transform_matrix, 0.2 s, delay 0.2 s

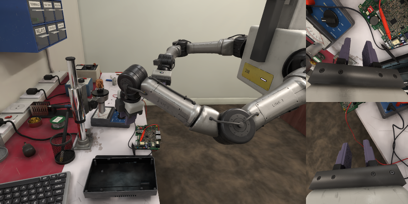R 535 -44 92, 28 71 -64, 93 -37 0, 30. L 681 169 80, 11 -28 -96, -47 83 -29, 30. Base. Camera 671 746 438, -13 -88 -45, -99 12 5
right matrix: 0.243 0.928 0.283 0.535 0.596 -0.374 0.711 -0.044 0.765 -0.004 -0.644 0.092; gripper: 0.030
left matrix: -0.876 -0.471 0.109 0.681 -0.482 0.832 -0.275 0.169 0.039 -0.293 -0.955 0.080; gripper: 0.030
base: 0.000 0.000 0.000

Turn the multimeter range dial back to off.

right matrix: 0.242 0.928 0.283 0.535 0.598 -0.373 0.710 -0.044 0.764 -0.003 -0.645 0.092
left matrix: -0.971 -0.204 0.125 0.684 -0.228 0.950 -0.215 0.149 -0.074 -0.237 -0.969 0.077
